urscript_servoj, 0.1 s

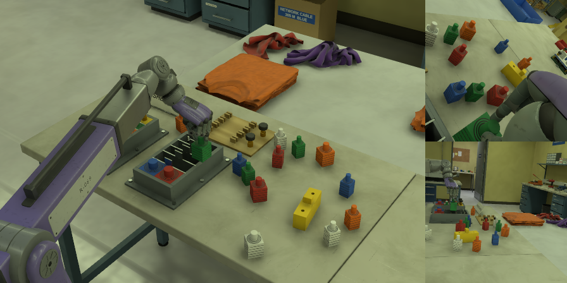R joints -38 96 141 -37 -90 80, 630 310 159, 0 0 -100, 71 -70 0, 0, tips 15 36 122, 15 64 122, 7 33 70, -8 29 64, -17 31 57. Torso joints 652. Base. Camera -2 -914 1115, 39 72 -58, 87 -50 -3
servoj([-0.6556, 1.6804, 0.141, -0.6398, -1.5757, 1.3987])
rq_move(255)
set_thumb([0.015, 0.036, 0.122])
set_index([0.015, 0.064, 0.122])
set_middle([0.007, 0.033, 0.070])
set_ring([-0.008, 0.029, 0.064])
set_little([-0.017, 0.031, 0.057])
set_torso([0.652])
set_base([0.000, 0.000, 0.0000])

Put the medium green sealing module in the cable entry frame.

servoj([-0.7243, 1.6713, 0.126, -0.6477, -1.6260, 1.4790])
set_thumb([0.016, 0.046, 0.118])
set_index([0.016, 0.055, 0.120])
set_ring([-0.008, 0.029, 0.063])
set_little([-0.016, 0.030, 0.058])
